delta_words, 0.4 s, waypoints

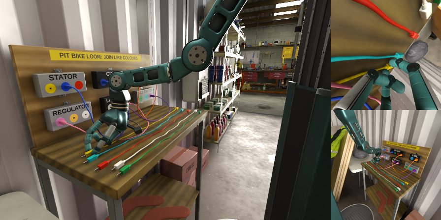R -229 260 471, -45 67 -59, -40 -74 -53, 28, tips 0 30 107, 16 9 153, -16 9 153. Base. Camera 267, 0 27 96, 100 2 0

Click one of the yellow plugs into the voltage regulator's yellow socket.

R down 1 tipaway 0 close 14t500500500i491495500m516491492 B500500500
